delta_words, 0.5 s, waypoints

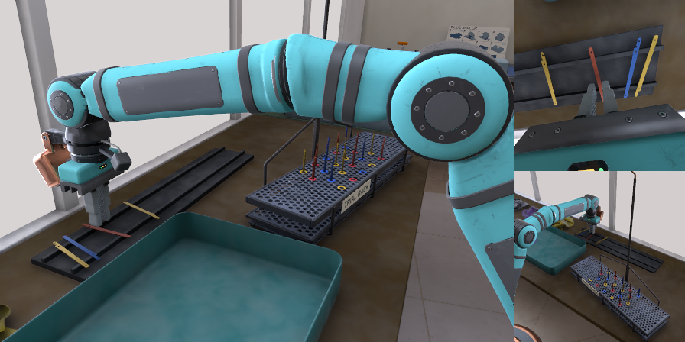R -286 387 670, 0 100 1, -36 0 -93, 13. Base. Camera 438, 1 39 92, 100 -2 0

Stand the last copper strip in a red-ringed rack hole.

R left 1 down 23 away 1 B500500500
